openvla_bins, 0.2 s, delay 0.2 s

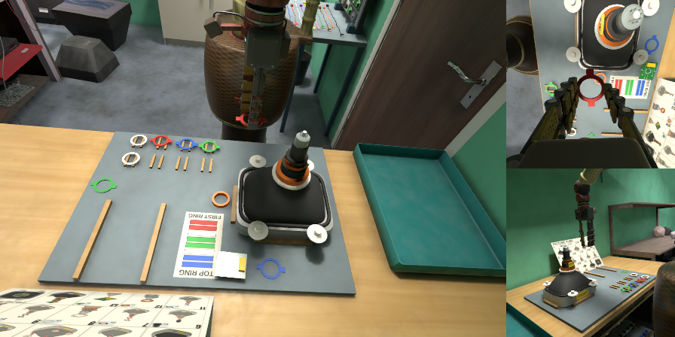R -2 -118 561, -10 65 76, 7 76 -64, 42. Base. Camera 1400, 10 -65 -75

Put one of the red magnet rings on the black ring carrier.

155 129 111 128 126 128 66 128 128 128
